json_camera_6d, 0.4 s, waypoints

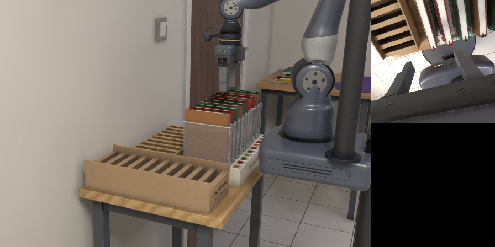R 124 -114 1354, -2 96 28, 41 -24 88, 70. Base. Camera 564, 2 -96 -28
{"arm": {"position": [0.124, -0.114, 1.354], "rotation": [-0.912, -0.136, 0.388, 0.410, -0.244, 0.879], "gripper": 0.070}, "base": [0.000, 0.000, 0.000]}

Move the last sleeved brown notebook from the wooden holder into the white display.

{"arm": {"position": [0.132, -0.115, 1.349], "rotation": [-0.910, -0.135, 0.393, 0.415, -0.244, 0.877], "gripper": 0.070}, "base": [0.000, 0.000, 0.000]}
